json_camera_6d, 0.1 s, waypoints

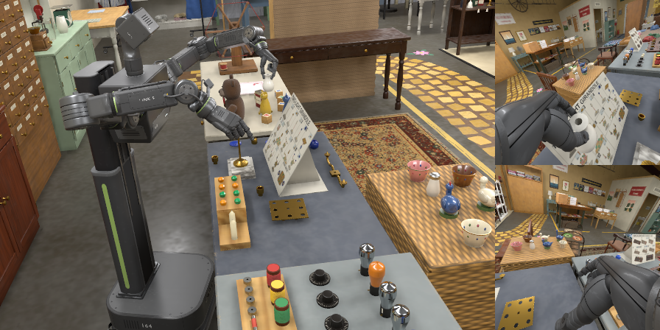R -25 -89 1398, 34 58 74, 81 22 -54, 53, tips 12 -5 104, 12 84 105, 5 37 62, -8 34 55, -18 33 50. L 83 -368 1990, -13 99 6, -89 -15 43, 10, tips 12 -25 104, 12 -59 105, 6 -38 53, -9 -35 47, -18 -35 43. Base. Camera 961, -7 -89 -46
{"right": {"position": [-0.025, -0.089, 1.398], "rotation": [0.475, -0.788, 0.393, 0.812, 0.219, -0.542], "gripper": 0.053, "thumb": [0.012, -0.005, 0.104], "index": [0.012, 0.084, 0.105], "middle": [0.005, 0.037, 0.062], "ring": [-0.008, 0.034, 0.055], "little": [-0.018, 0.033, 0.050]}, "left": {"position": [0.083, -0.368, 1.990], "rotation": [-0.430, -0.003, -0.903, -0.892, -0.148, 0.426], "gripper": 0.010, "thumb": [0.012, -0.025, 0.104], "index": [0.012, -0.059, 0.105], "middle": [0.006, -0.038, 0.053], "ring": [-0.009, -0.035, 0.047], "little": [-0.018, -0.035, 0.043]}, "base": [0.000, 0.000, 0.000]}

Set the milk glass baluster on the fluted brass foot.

{"right": {"position": [-0.025, -0.089, 1.398], "rotation": [0.467, -0.794, 0.388, 0.814, 0.215, -0.540], "gripper": 0.053, "thumb": [0.012, -0.006, 0.104], "index": [0.012, 0.083, 0.105], "middle": [0.005, 0.037, 0.061], "ring": [-0.008, 0.034, 0.055], "little": [-0.018, 0.033, 0.049]}, "left": {"position": [0.027, -0.341, 1.945], "rotation": [-0.584, -0.046, -0.811, -0.781, -0.242, 0.576], "gripper": 0.000, "thumb": [0.016, -0.050, 0.094], "index": [0.016, -0.034, 0.096], "middle": [0.006, -0.038, 0.053], "ring": [-0.008, -0.035, 0.048], "little": [-0.018, -0.035, 0.043]}, "base": [0.000, 0.000, 0.000]}
